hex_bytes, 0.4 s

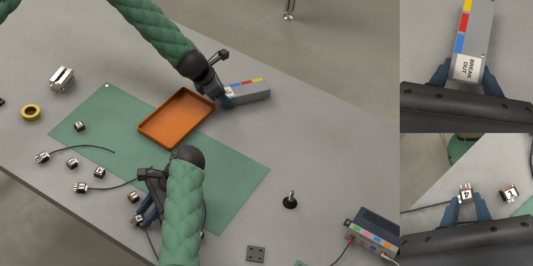R -105 1388 910, -52 82 -23, -40 0 92, 30. L 118 1384 1351, 54 82 19, 33 0 -94, 56. Camera 1411, 2 76 65, 100 -3 0

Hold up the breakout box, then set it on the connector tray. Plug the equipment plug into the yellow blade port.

8A87F16D190B606657FFF9228076277DA68665595C
